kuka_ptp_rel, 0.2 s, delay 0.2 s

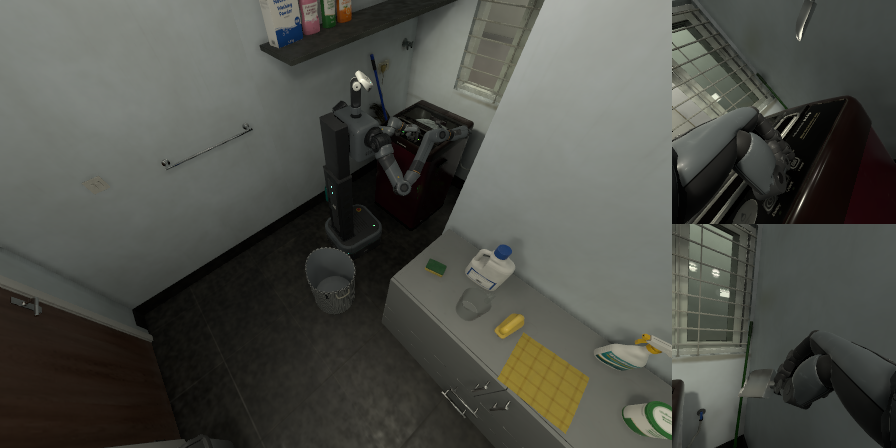R joints -4 45 18 135 18 -63 67, 548 -415 332, 71 16 -68, 62 -60 51, 0, tips 17 37 123, 23 45 120, 6 57 124, -14 42 56. L joints 30 29 -57 118 -2 -58 50, 529 -80 127, 36 -23 -91, -76 49 -43, 0, tips 23 -43 81, 23 -47 124, 6 -43 75, -13 -40 67. Torso joints 692. Base. Camera -768 -1211 1301, 27 55 -79, 85 -53 -8

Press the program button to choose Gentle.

R: PTP_REL {A1 -0.05, A2 0.00, A3 0.05, A4 0.22, A5 -0.04, A6 -0.13, A7 0.04}
L: PTP_REL {A1 1.38, A2 0.17, A3 1.00, A4 1.84, A5 2.04, A6 -2.37, A7 -0.72}
